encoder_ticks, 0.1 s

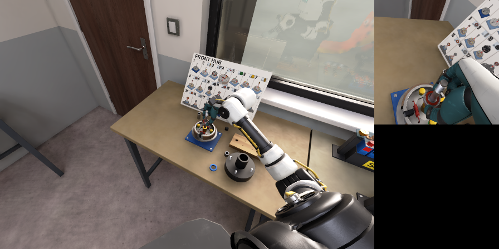R joints 10 41 109 44 -71 29, 500 -361 121, 8 30 -95, 99 -17 3, 17, tips 16 22 124, 15 65 125, 7 44 67, -10 41 60, -21 40 54. Torso joints 400. Base. Head -27 46. Camera 68 -42 653, 61 -31 -73, -45 -89 0
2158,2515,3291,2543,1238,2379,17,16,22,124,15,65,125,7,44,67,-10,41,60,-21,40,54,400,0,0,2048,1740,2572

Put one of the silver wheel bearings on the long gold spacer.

2143,2486,3263,2521,1268,2351,2,16,27,124,16,61,124,7,44,67,-10,41,60,-22,40,54,400,0,0,2048,1740,2572
